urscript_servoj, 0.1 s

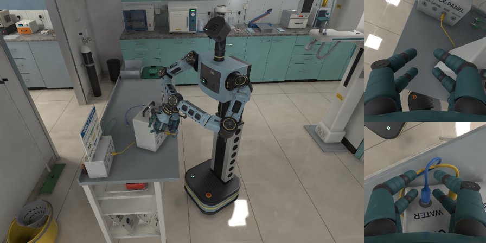R joints 41 49 -84 126 -144 76 -140, 328 -112 912, 18 10 -98, 75 62 21, 26, tips 19 -21 131, 19 21 131, -19 21 131, -19 -21 131. L joints 59 34 -58 108 -134 81 -36, 557 69 1130, 53 -24 -81, -17 -97 17, 25, tips 19 21 131, 19 -21 131, -19 -21 131, -19 20 132. Torso joints 846. Base. Camera 951 1003 1928, -43 -68 -60, -84 54 -1
servoj([0.7100, 0.8522, -1.4688, 2.1976, -2.5140, 1.3194, -2.4383]) # right
rq_move(195) # right
set_thumb([0.019, -0.021, 0.131]) # right
set_index([0.019, 0.021, 0.131]) # right
set_middle([-0.019, 0.021, 0.131]) # right
set_ring([-0.019, -0.021, 0.131]) # right
servoj([1.0238, 0.5954, -1.0189, 1.8913, -2.3302, 1.4054, -0.6197]) # left
rq_move(198) # left
set_thumb([0.019, 0.021, 0.131]) # left
set_index([0.019, -0.021, 0.131]) # left
set_middle([-0.019, -0.021, 0.131]) # left
set_ring([-0.019, 0.020, 0.132]) # left
set_torso([0.846])
set_base([0.000, 0.000, 0.0000])

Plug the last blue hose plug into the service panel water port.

servoj([0.7186, 0.8499, -1.4634, 2.2382, -2.5077, 1.3581, -2.4171]) # right
rq_move(197) # right
servoj([1.0235, 0.5961, -1.0188, 1.8929, -2.3303, 1.4056, -0.6192]) # left
set_base([0.000, 0.000, -0.0005])
